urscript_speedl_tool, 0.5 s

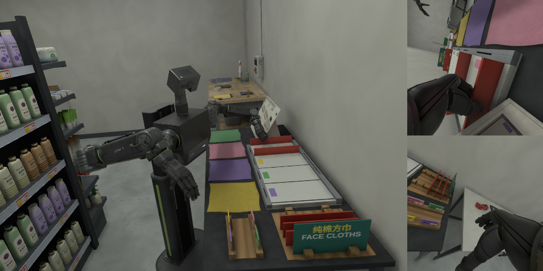R -110 465 708, 0 100 0, 85 0 -52, 81, tips 13 -10 103, 18 89 104, 3 90 105, -11 90 102, -24 88 86. L 351 725 1657, 48 87 -7, 24 -5 97, 1, tips 13 -33 105, 18 -47 106, 3 -45 105, -10 -42 102, -23 -41 92. Base. Camera 782, -4 37 93, 100 10 0

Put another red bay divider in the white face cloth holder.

speedl(in_tool([0.000, 0.000, 0.000, 0.00, 0.00, 0.00]), a=5) # right
rq_move(0) # right
set_thumb([0.000, 0.000, 0.000]) # right
set_index([0.000, 0.000, 0.000]) # right
set_middle([0.000, 0.000, 0.000]) # right
set_ring([0.000, 0.000, 0.000]) # right
set_little([0.000, 0.000, 0.000]) # right
speedl(in_tool([-0.001, 0.000, 0.001, 0.00, 0.00, 0.00]), a=5) # left
rq_move(217) # left
set_thumb([0.003, 0.034, 0.005]) # left
set_index([0.001, -0.027, 0.002]) # left
set_middle([0.000, -0.018, 0.002]) # left
set_ring([0.000, -0.022, 0.002]) # left
set_little([-0.002, -0.017, 0.000]) # left
set_base([0.000, 0.000, 0.000])
